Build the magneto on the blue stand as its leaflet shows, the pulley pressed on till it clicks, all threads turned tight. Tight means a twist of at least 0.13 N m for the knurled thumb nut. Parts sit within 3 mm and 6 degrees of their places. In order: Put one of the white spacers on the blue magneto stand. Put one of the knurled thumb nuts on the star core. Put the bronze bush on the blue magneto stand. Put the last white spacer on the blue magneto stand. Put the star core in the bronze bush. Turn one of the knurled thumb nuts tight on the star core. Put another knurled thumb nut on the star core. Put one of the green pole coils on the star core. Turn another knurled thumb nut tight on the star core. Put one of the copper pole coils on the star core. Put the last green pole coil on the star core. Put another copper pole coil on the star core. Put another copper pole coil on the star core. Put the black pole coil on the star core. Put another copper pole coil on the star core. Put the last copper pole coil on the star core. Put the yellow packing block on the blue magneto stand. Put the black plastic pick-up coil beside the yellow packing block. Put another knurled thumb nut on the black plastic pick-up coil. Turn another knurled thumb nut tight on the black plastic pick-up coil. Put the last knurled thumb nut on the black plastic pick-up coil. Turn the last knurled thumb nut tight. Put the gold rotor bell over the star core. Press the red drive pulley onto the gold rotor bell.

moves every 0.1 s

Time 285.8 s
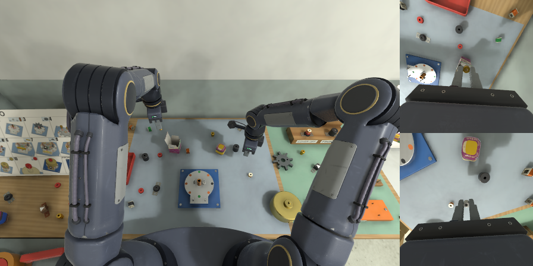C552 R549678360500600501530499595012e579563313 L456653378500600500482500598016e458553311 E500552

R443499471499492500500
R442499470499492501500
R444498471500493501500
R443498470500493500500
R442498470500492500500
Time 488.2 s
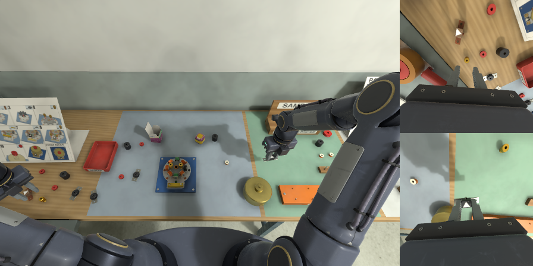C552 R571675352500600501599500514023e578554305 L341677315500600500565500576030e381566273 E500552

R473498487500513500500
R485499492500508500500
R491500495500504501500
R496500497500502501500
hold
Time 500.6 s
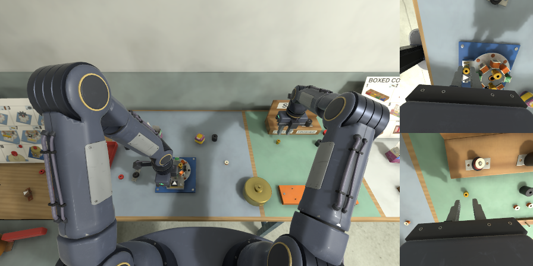C552 R596677387500600500600500500029e583577321 L467684329500600500504500600017e446552311 E500552

hold
hold
L500502499500524500500
L500502499500547500500
L500502499500557500500
L500502499500559500500
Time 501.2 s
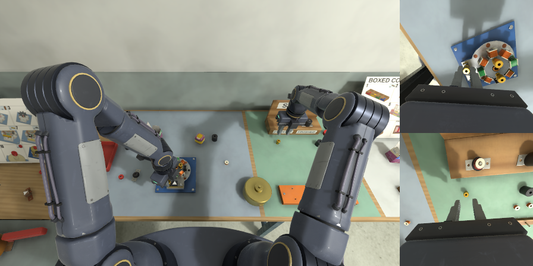C552 R596677387500600500600500500029e583578321 L467684329500600500544500590017e441553312 E500552

L500502499500559500500e475512507
L500502499499560500500
L500502499499559500500
L500502499500560500500
L500502499500560500500
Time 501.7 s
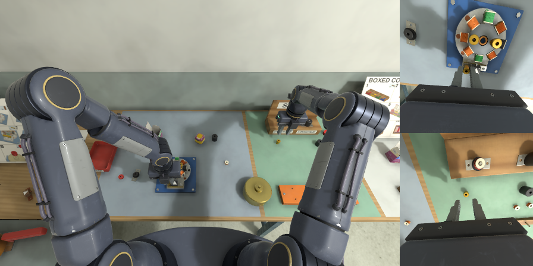C552 R596677387500600500600500500029e583577321 L467684329500600500600500506017e430558314 E500552

L500502499500559500500
L500502499500558500500
L500502499500559500500e482514505
L500502499500560500500
L500502499500559500500
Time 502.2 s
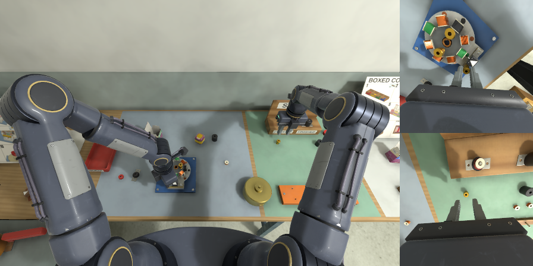C552 R596677387500600500600500500029e583577321 L467684329500600500554500416017e422563315 E500552

L500502499500559500500
L500501499500559500500
L500501499500560500500e487513503
L500501499500560500500
L500501499500559500500
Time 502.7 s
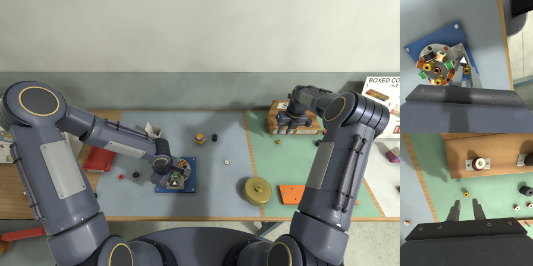C552 R596677387500600500600500500029e583577321 L467684329500600500445500416017e416568316 E500552

L500501499500560500500
L500501499500560500500e490511502
L500501499500560500500
L500501499500559500500
L500501500500558500500e492510502
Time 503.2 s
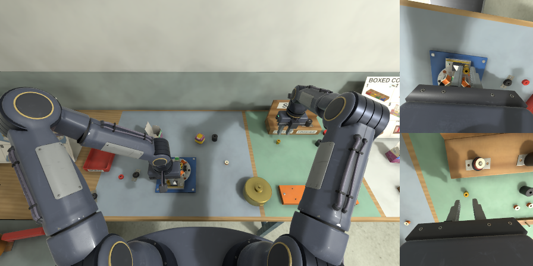C552 R596677387500600500600500500029e583577321 L467684329500600500400500506017e411572316 E500552

L500501500500560500500
L500501500500559500500
L500501499500560500500e493510502
L500501499500556500500
L500501499500536500500
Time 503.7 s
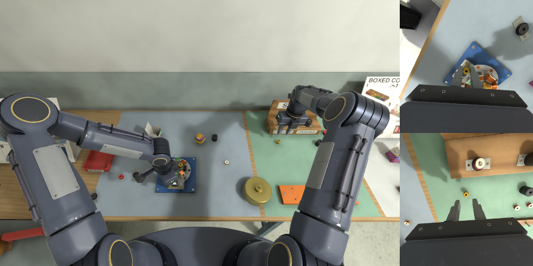C552 R596677387500600500600500500029e583577321 L467684329500600500455500589017e408576317 E500552

hold
hold
hold
L500501499500500500510
L500501499500500500508
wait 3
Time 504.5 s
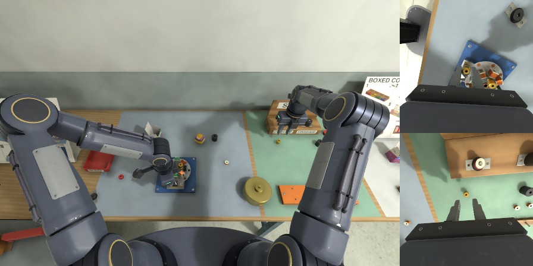C552 R596677387500600500600500500029e583577321 L467684329500600500466500594026e408576317 E500552

hold
L500499499501487500500
L500498499501464500500
L500497499500446500500e504495499
L500498500500440500500
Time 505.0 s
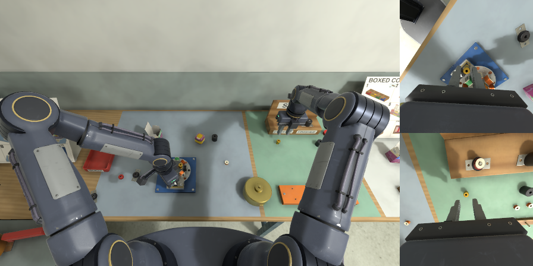C552 R596677387500600500600500500029e583577321 L467684329500600500429500571025e409574317 E500552

L499499500500439500500
L500500499500439500500
L500500499500439500500e507494500
L500499499500439500500
L499499499500439500500
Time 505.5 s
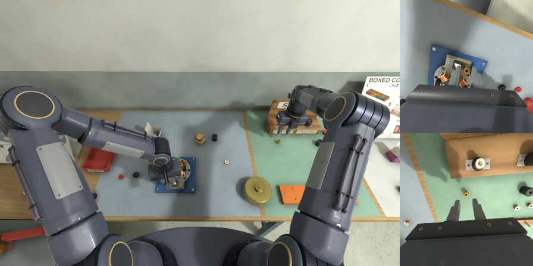C552 R596677387500600500600500500029e583577321 L467684329500600500402500479025e413570316 E500552

L500499499501439500500e509493500
L500500499500439500500
L499500499500439500500
L499499499500440500500
L500499499500439500500
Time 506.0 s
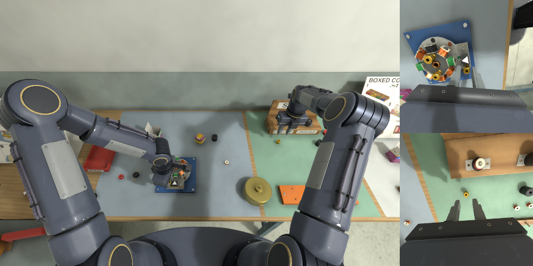C552 R596677387500600500600500500029e583577321 L467684329500600500474500403025e418565315 E500552

L500499499500438500500e512493500
L500500499500439500500
L499500499500439500500
L500500499500438500500
L500499499500438500500
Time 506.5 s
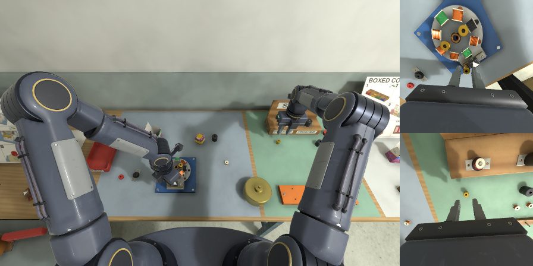C552 R596677387500600500600500500029e583577321 L467684329500600500582500443025e426560315 E500552

L499499499500440500500e514493498
L499499499500439500500
L499500499500438500500
L500499499500438500500
L500499499500439500500
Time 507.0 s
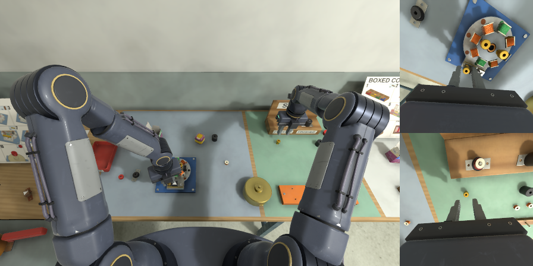C552 R596677387500600500600500500029e583577321 L467684329500600500588500548025e436555313 E500552

L500500499500439500500e520494497
L499500499500439500500
L499500499500439500500
L500499499501440500500
L500499499501440500500
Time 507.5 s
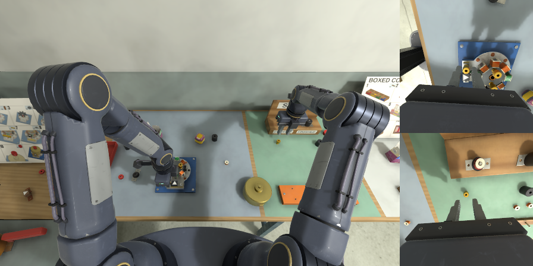C552 R596677387500600500600500500029e583577321 L467684329500600500496500600025e448552310 E500552

L499499499500440500500e531496494
L499500499500439500500e538497493
L500500499500439500500e543499491
L500499499500453500484
L500499500500476500500
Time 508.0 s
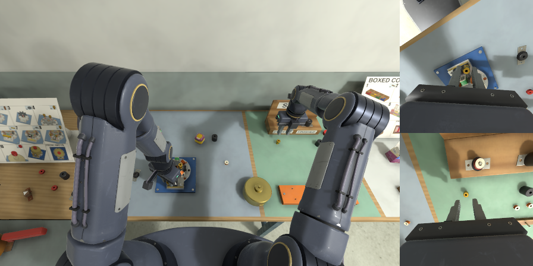C552 R595677387500600500600500500029e583577321 L467684329500600499412500548025e465550306 E500552

hold
hold
hold
hold
L499500499501514500500e504501500
L499500499500537500500
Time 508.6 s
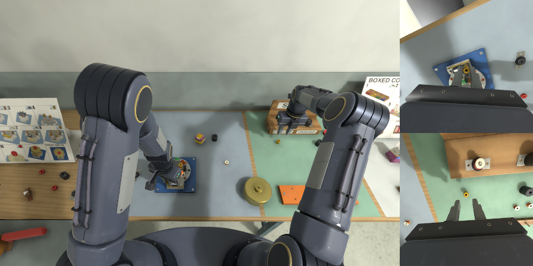C552 R596677387500600500600500500029e583577321 L467684329500600500413500549017e466550306 E500552

L499500499500554500500
L499500499500559500500
L499500499500560500500
L499500499500561500500
L499500499500561500500
